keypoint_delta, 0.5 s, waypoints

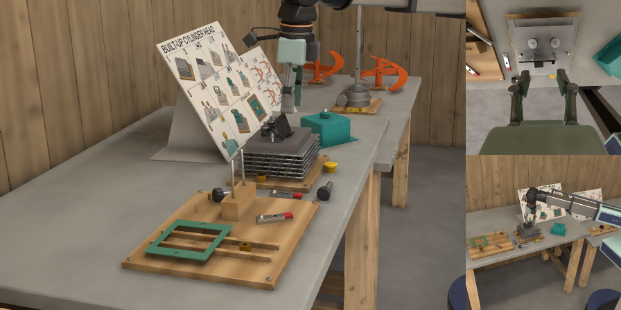R 105 304 1222, -7 100 3, 33 -1 94, 51. Base. Camera 446, -1 32 95, 100 4 0

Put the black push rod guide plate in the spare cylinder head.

R571543470356440515376439575 B500500500
